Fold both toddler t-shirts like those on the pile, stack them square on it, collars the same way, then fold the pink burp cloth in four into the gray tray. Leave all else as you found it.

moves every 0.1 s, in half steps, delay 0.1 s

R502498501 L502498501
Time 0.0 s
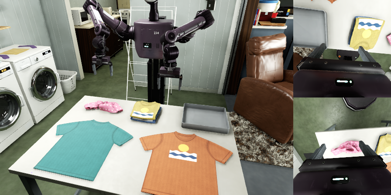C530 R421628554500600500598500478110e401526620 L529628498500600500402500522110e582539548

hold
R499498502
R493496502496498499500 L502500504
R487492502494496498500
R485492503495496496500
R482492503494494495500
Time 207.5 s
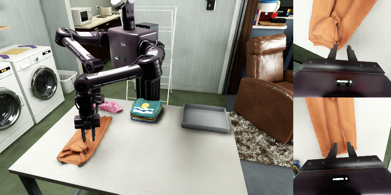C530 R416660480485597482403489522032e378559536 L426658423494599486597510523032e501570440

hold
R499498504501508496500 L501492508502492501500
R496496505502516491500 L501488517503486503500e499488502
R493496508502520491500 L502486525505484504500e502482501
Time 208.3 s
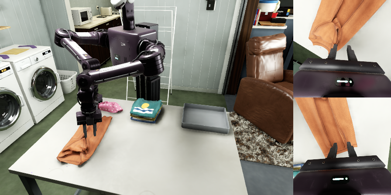C530 R414660482491599489410497544032e374561538 L427655431491599490590512541032e503564440

R490498512504526490500 L506492548509480505500
R490498512504526490500 L508494549507480504500
R491498513505528488500 L508496552506480505500
R491498513505528488500 L508498555508480507500
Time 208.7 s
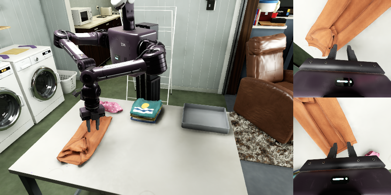C530 R412660484496600493420502559032e370564542 L428654440489599494584512554032e507565440

R490500515504528490500 L508498558508478507500
R491502516506530490500 L508500558509478505500
R491502516505530488500 L507502559509478505500
R491502513505530488500 L507502559509478505500
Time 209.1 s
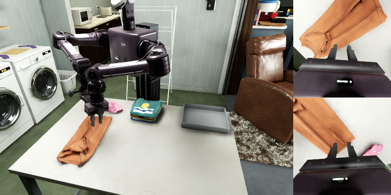C530 R410660487505600497438505578032e367567546 L430654454484599498571512569032e510568439

R490504515505530488500 L509504560509478505503e503506500
R491504516505530488500 L510506559508478507500
R493504515505530488503 L508506558508478507500
R494506513505528488500 L508508558509478505500
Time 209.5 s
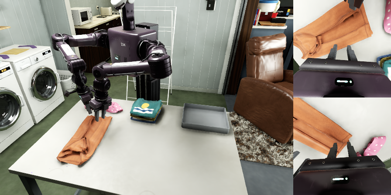C530 R408661489512599499455507589032e363571551 L432655465481598501560511580032e512570439

R494508513504528490500 L508510555509478505500
R495508512504528490500 L508512552508480507500
R495508512505528488500 L506514551508480507500
R496508510505528488500 L506514548509480505500
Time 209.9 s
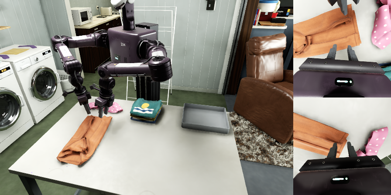C530 R407663491520598498476506597035e360575556 L433658476476597503545508589035e512573439

R499510507504526490500e491512513 L506516545509480505500
R500510506504526490500 L506518539506482505500
R500508506505524491500 L505518534506482505500
R500508506504524493500 L505520528506482505500
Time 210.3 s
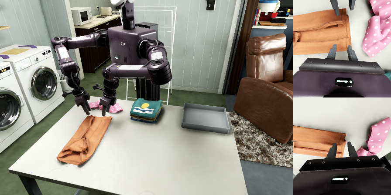C530 R406665493528596497499503600035e358578560 L434662486471596505529504596035e511577439

R503506503502522491500 L504520522506484505500
R504506501502520491500 L504518517507484504500
R503504500504520493500 L502516513506486502500
L502510507503492503500
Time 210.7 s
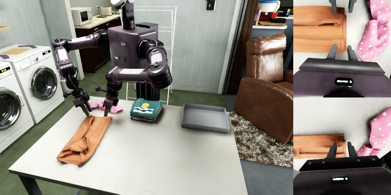C530 R407667493533594494516500599035e357581563 L435667490467594506517500598035e512581439

hold
hold
hold
R500500503 L500498503 B500500501
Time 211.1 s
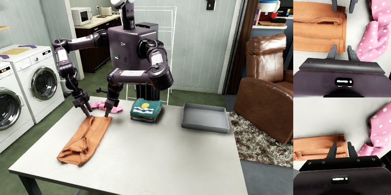C530 R407667493534594494517500599035e357581563 L435667490467594506516500599035e513582439

R499500507500502500500 L499498504 B501500503
R501500511 L498498509500502500500 B503499505
R498498514498504499500 L498498511500504500500 B504499507
R497498519498504499500 L495500515500506500500e484498500 B505499510
